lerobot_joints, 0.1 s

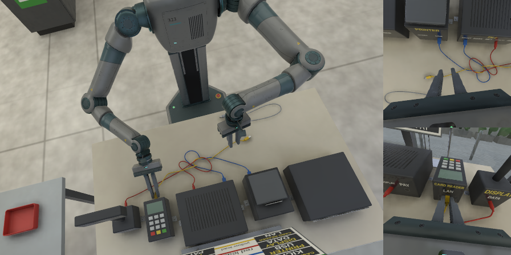R joints 31 46 -47 102 11 -53 55, 739 -337 899, 82 0 -58, 0 -100 0, 14. L joints 80 27 -85 105 70 -91 89, 619 79 1009, 20 0 -98, 20 -98 4, 26. Torso joints 803. Base. Camera 952 -87 2010, -42 0 -91, 22 97 -10
{"right_j1.pos": 31.5, "right_j2.pos": 46.4, "right_j3.pos": -47.5, "right_j4.pos": 101.8, "right_j5.pos": 11.4, "right_j6.pos": -52.5, "right_j7.pos": 54.6, "right_grip.pos": 11, "left_j1.pos": 79.7, "left_j2.pos": 26.6, "left_j3.pos": -84.5, "left_j4.pos": 105.2, "left_j5.pos": 69.8, "left_j6.pos": -90.6, "left_j7.pos": 89.4, "left_grip.pos": 20, "t1.pos": 802.8, "forward.pos": 0.0, "left.pos": 0.0, "turn_left.pos": 0.0}

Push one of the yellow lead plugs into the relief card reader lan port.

{"right_j1.pos": 32.4, "right_j2.pos": 45.5, "right_j3.pos": -47.6, "right_j4.pos": 99.9, "right_j5.pos": 11.5, "right_j6.pos": -51.6, "right_j7.pos": 54.0, "right_grip.pos": 0, "left_j1.pos": 79.7, "left_j2.pos": 26.5, "left_j3.pos": -84.5, "left_j4.pos": 105.0, "left_j5.pos": 69.8, "left_j6.pos": -90.5, "left_j7.pos": 89.3, "left_grip.pos": 20, "t1.pos": 802.7, "forward.pos": 0.0, "left.pos": 0.0, "turn_left.pos": 0.0}
